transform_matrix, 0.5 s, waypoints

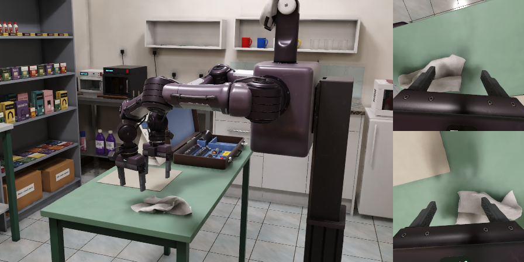R 560 -107 102, -1 8 -100, -100 10 2, 93. L 582 48 102, -5 -7 -100, 96 -26 -3, 94. Base. Camera -143 1285 650, 35 -91 -23, -93 -36 2
right matrix: -0.098 -0.995 -0.011 0.560 -0.992 0.097 0.079 -0.107 -0.077 0.019 -0.997 0.102; gripper: 0.093
left matrix: 0.258 0.965 -0.050 0.582 0.963 -0.261 -0.068 0.048 -0.079 -0.031 -0.996 0.102; gripper: 0.094
base: 0.000 0.000 0.000

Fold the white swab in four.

right matrix: -0.227 -0.974 -0.006 0.550 -0.964 0.224 0.141 -0.081 -0.136 0.038 -0.990 0.016; gripper: 0.086
left matrix: 0.355 0.932 -0.079 0.584 0.924 -0.362 -0.120 0.026 -0.141 -0.031 -0.990 0.018; gripper: 0.087
